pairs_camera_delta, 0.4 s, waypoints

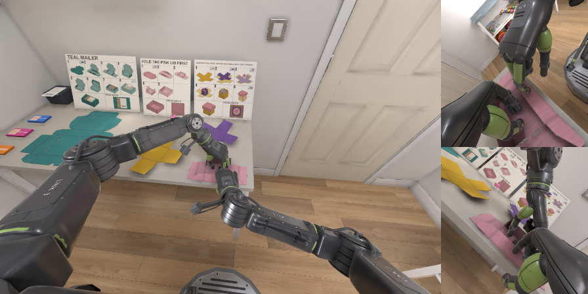R 0 145 632, -6 41 91, -13 -91 40, 26, tips 15 18 124, 15 75 125, 6 44 74, -10 40 66, -21 39 59. L -17 87 688, -7 67 74, -95 -26 15, 13, tips 15 -33 124, 23 -59 125, 7 -61 125, -10 -40 66, -21 -39 60. Base. Head 6 46. Camera 1372, 0 -70 -72

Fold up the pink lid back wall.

R: position x=-16 y=+26 z=-18 rotation rx=-0.4 ry=+0.2 rz=+0.1 grip=-4 thumb thumb_x=+0 thumb_y=+5 thumb_z=+0 index index_x=-1 index_y=-2 index_z=+1 middle middle_x=+0 middle_y=+0 middle_z=+0 ring ring_x=+0 ring_y=+0 ring_z=+0 little little_x=+0 little_y=+0 little_z=-1 | L: position x=-2 y=+6 z=+6 rotation rx=-0.2 ry=-0.4 rz=+0.5 grip=+6 thumb thumb_x=+0 thumb_y=+0 thumb_z=+0 index index_x=+2 index_y=-11 index_z=+3 middle middle_x=+0 middle_y=-3 middle_z=+2 ring ring_x=+0 ring_y=+0 ring_z=+0 little little_x=+0 little_y=+1 little_z=+0 | base forward=+0 left=+0 turn_left=+0.0 | head pan=-0.6 tilt=+0.1
